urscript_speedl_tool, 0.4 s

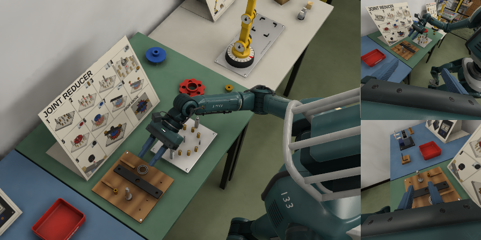R -51 1231 714, -55 57 -61, -73 1 68, 36. L 8 1041 311, 7 51 85, 99 3 -11, 110. Base. Camera 1363, 4 82 58, 100 -4 0

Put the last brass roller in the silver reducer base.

speedl(in_tool([0.095, 0.060, 0.193, 0.34, 0.02, -0.24]), a=5) # right
rq_move(171) # right
speedl(in_tool([0.000, 0.000, 0.000, 0.00, 0.00, 0.00]), a=5) # left
rq_move(0) # left
set_base([0.000, 0.000, 0.000])
